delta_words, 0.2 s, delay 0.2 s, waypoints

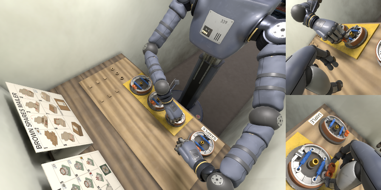R 195 719 326, 2 100 -2, 69 -2 -73, 21, tips 14 21 124, 15 71 125, 6 44 67, -10 41 60, -21 40 55. L 203 656 134, -17 97 17, 24 21 -95, 31, tips 15 -24 124, 24 -70 125, 7 -70 126, -10 -40 66, -22 -39 60. Base. Camera 800, 3 83 55, 100 -3 0

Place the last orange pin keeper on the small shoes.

R right 1 down 9 tipaway 0 close 15t500505499i501495499m500500500r500500500l500500500 L right 0 tipaway 0 close 1t500500500i500501500m500500500r500500499l500500500 B500500500
